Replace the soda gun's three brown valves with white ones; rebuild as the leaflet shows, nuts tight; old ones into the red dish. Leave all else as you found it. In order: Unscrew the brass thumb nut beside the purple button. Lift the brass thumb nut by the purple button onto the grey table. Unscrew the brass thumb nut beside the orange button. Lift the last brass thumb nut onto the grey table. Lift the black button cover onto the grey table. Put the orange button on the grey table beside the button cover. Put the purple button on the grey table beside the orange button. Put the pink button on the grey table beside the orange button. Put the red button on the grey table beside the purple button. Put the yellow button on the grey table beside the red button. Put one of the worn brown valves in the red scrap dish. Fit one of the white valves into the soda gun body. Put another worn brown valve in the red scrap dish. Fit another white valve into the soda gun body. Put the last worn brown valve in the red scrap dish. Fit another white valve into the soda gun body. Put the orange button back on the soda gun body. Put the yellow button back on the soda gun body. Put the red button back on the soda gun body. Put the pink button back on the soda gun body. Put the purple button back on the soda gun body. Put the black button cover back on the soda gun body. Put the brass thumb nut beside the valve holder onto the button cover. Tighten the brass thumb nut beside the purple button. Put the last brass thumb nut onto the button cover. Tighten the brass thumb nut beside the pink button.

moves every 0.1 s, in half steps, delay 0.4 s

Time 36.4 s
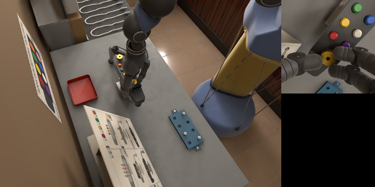C560 R502651350500600501539499592011t500480659i515516661m485511661e536513444

R500496500500392500500
R501496498500392500500
R501494498500392500500
R501494498500394500500
R503494500500420500500
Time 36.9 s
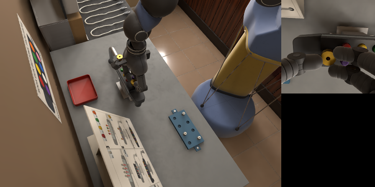C560 R502651351500600501440500580011t500480659i515516661m485511661e546502435

R504494498498460499500
hold
hold
hold
R504492498499500502500
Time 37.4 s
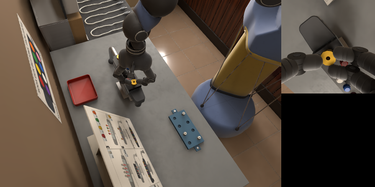C560 R502651351500600501402500520010t500481659i515516661m485510660e552496428

R504490498e487510510
R504488498499502502500t500508495i500490494m500495498e484512513
R503492500499502502500
hold
hold
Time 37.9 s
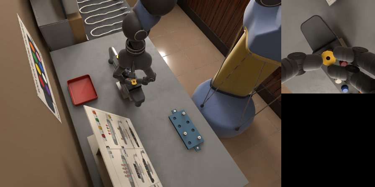C560 R502650351500600500402500517010t500481659i515516661m485510660e553496429

R503486500e491508505
R504476501500504500500e486512520
R513474503499520502500e468528546
R525482505497542500500m500497499e448546564
R544502510496564499500t500507496i500491495m500498499e448550561
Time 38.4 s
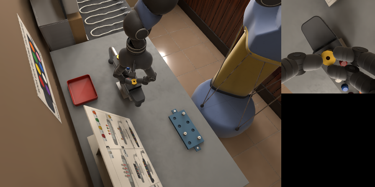C560 R502650350500600500402500518010t500481659i515516661m485510660e552496431

R561520511497580500500t500508495i500490494m500497499e458546546
R571532508497586500500t500509495e463544529
R570540506497586500500i500489494
R564546503497584500500
R558550501497582500500
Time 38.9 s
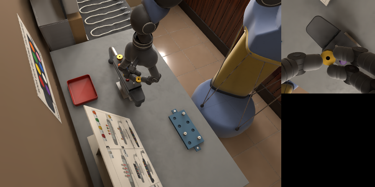C560 R508647352499600498414500550010t500481659i515516661m485509660e544503444

R557552500496582502500
R553554495497584503500
R548558492497586503500
R541560487497586503500
R534564487499586504500
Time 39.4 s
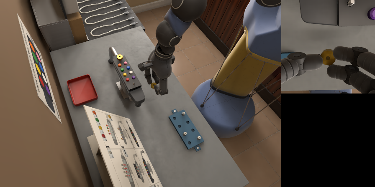C560 R524659352496600497472502596010t500481659i515516661m485509660e536513448

R527562486500580503500
R517554485500570503500
R509542489499550502500
R505534497499524502500
R503522500
